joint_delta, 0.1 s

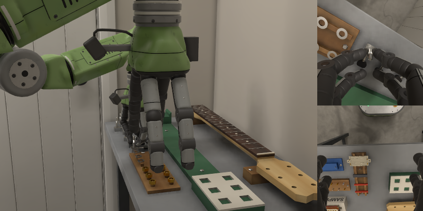R joints -16 -52 95 72 114 155 40, 371 -114 1055, 0 0 -100, 0 100 0, 126, tips 18 -74 147, 18 74 147, -18 74 147, -18 -74 147. L joints 25 -5 29 80 132 131 47, 438 360 890, 0 0 -100, -49 87 0, 10, tips 18 12 147, 18 -14 146, -18 -13 146, -18 12 147. Torso joints 823. Base. Camera 258 -579 1222, 23 94 -24, 97 -24 0

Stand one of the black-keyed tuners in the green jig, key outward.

L500500500500500500500493t500495500i500504500m500504500r500495500 B500500500
